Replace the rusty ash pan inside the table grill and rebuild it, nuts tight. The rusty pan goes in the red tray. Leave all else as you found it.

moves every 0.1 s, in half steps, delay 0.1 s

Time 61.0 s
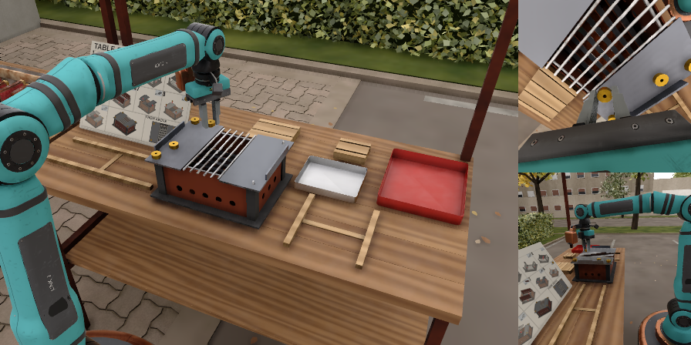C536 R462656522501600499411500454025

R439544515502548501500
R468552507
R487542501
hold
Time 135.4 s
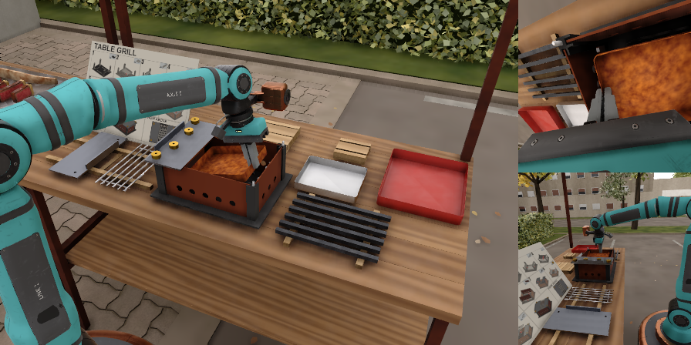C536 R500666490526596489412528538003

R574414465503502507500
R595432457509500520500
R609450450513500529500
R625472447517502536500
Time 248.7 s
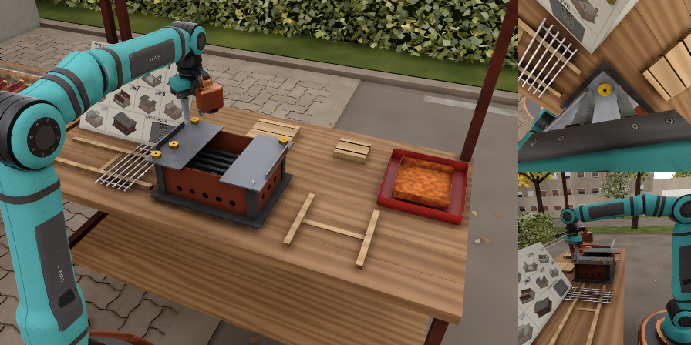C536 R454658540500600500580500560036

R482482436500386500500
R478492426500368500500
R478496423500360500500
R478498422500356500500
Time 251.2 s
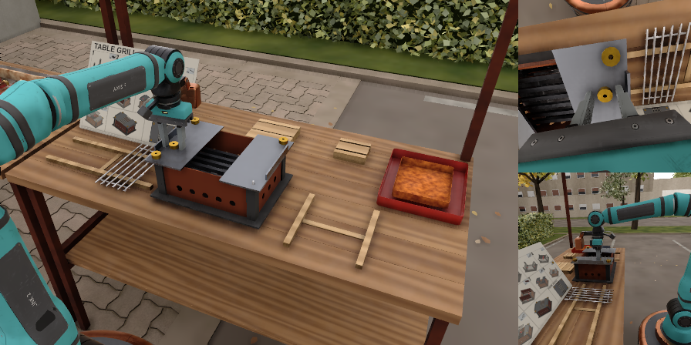C536 R444665507500600500405500531039

R499498498500500500461
hold
R499498498
hold
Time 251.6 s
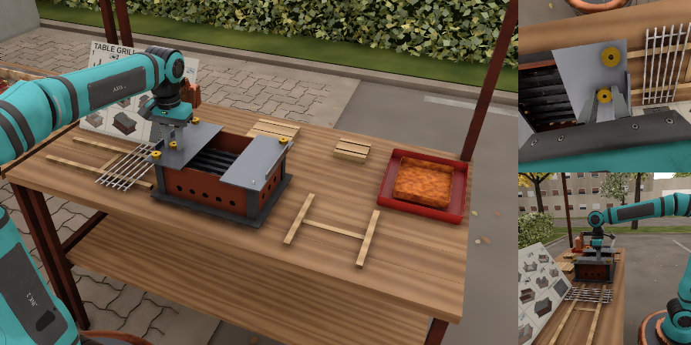C536 R444665507500600500405500531025

R499496498
R499480498
R499464498
R499448498
R499446498
R499458498
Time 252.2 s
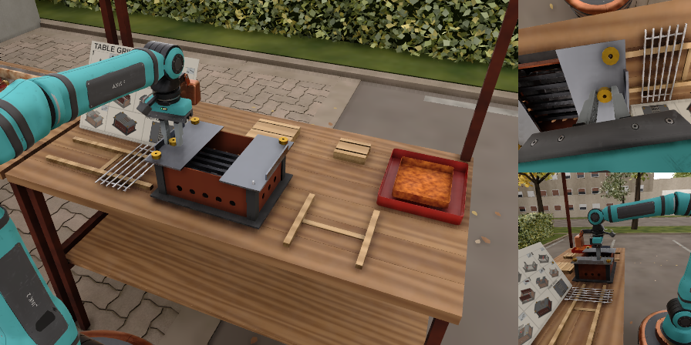C536 R444660507500600500405500531025

hold
hold
hold
R497496499
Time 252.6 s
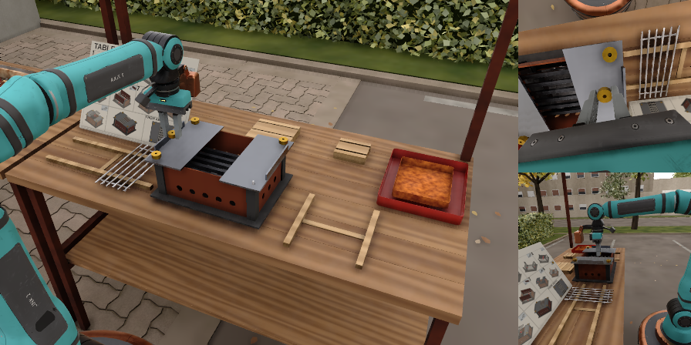C536 R444656507500600500405500531025

hold
hold
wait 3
R510498491500486500500
R525498479500468500500
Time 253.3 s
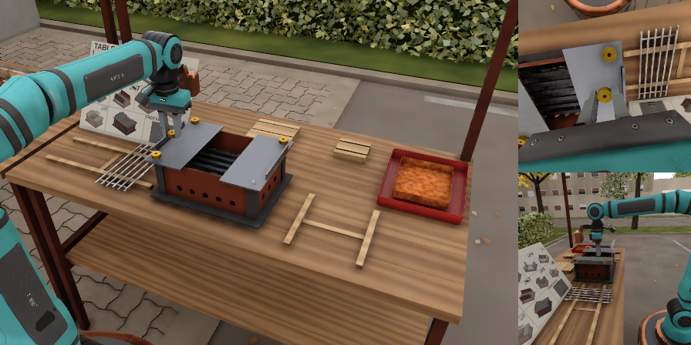C536 R444656507500600500405500530025

R550498461501438502500
R572498444500414500500
R589496433500394500500
R596496427500386500500
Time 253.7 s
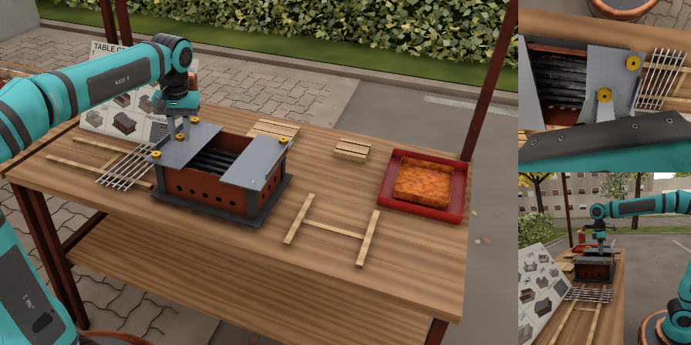C536 R453656500500600500400500491025

R599496425500382500500
R600498423500380500500
R602498422501380498500
R601498422499378497500
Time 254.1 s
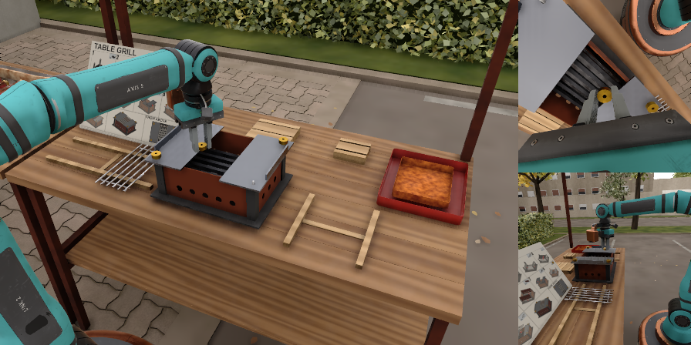C536 R469656488499600501426500432025

R600498424499378499500
R601498424499380498500
R601498425499380498500
R596500427499386498500
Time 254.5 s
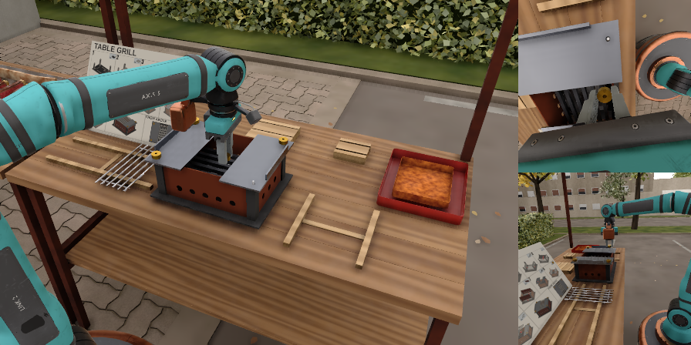C536 R485656476499600501483501401025

R586502433498396498500
R566512448498420498500
R543522466498446498500
R523524481499470498500
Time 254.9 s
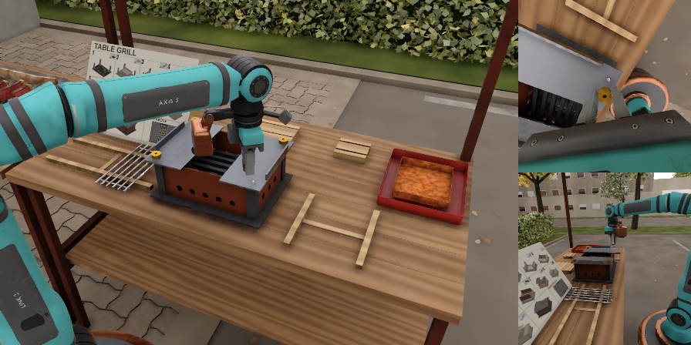C536 R497658467499600500532501405025

hold
hold
hold
hold
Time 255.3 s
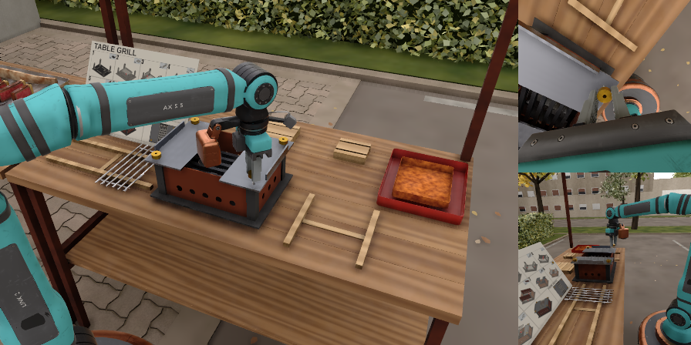C536 R498660466500600500538500407025

R497506501
R497516501
R497524501
R497526501
R497518501
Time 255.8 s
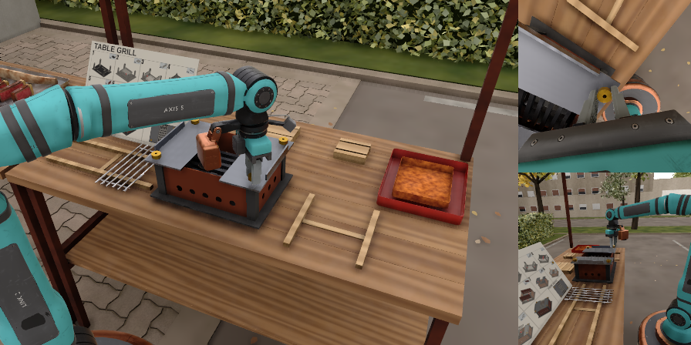C536 R498663467500600500538500407025

hold
hold
hold
R498502499500546500500
R498502499500592500500
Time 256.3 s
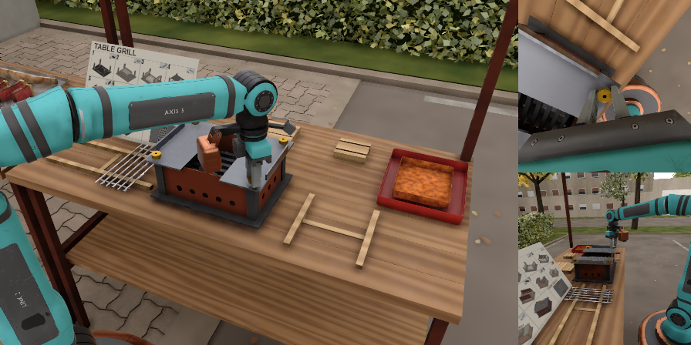C536 R498664467500600500535500406025

R498502499500634500500
R498502500500648500500
R498502500500654500500
R498502500500654500500
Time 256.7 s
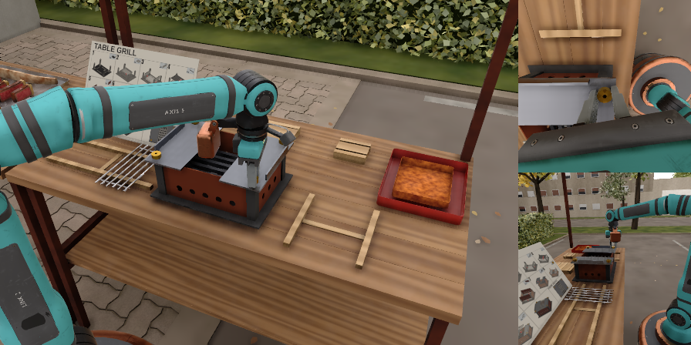C536 R498664467500600500462500408025

R498502501500654500500
R498502501500654500500
R497502500500654500500
R497502501500654500500
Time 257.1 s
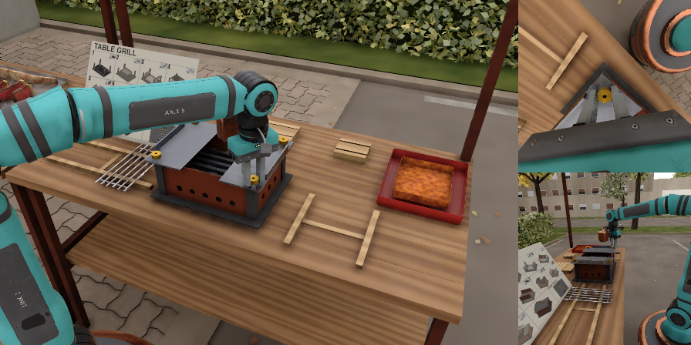C536 R498664467500600500406500467025

R497502501500654500500
R498502502500654500500
R498502500500654500500
R498502501500654500500
